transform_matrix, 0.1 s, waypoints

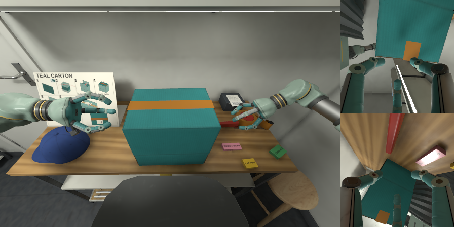R 497 -317 937, 1 73 -68, -100 0 -2, 72, tips 0 -45 146, 37 22 146, -38 22 146. L 392 203 1086, 14 -97 -19, 76 22 -61, 63, tips 0 40 147, 34 -20 147, -34 -19 146. Base. Head 0 45. Camera 106 0 1367, 71 0 -71, 0 -100 0
right matrix: 0.015 -1.000 0.008 0.497 -0.680 -0.004 0.733 -0.317 -0.733 -0.016 -0.680 0.937; gripper: 0.072; thumb: 0.000 -0.045 0.146; index: 0.037 0.022 0.146; middle: -0.038 0.022 0.146
left matrix: -0.636 0.759 0.137 0.392 0.059 0.224 -0.973 0.203 -0.769 -0.611 -0.187 1.086; gripper: 0.063; thumb: 0.000 0.040 0.147; index: 0.034 -0.020 0.147; middle: -0.034 -0.019 0.146
base: 0.000 0.000 0.000
head: 0.000 0.780

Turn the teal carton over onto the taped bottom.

right matrix: 0.144 -0.990 0.003 0.477 -0.521 -0.073 0.850 -0.277 -0.841 -0.124 -0.526 0.937; gripper: 0.070; thumb: 0.000 -0.044 0.146; index: 0.038 0.022 0.146; middle: -0.037 0.021 0.146
left matrix: -0.258 0.961 0.103 0.408 0.094 0.131 -0.987 0.204 -0.961 -0.245 -0.124 1.055; gripper: 0.060; thumb: 0.000 0.038 0.147; index: 0.033 -0.019 0.147; middle: -0.035 -0.020 0.146
head: -0.002 0.780
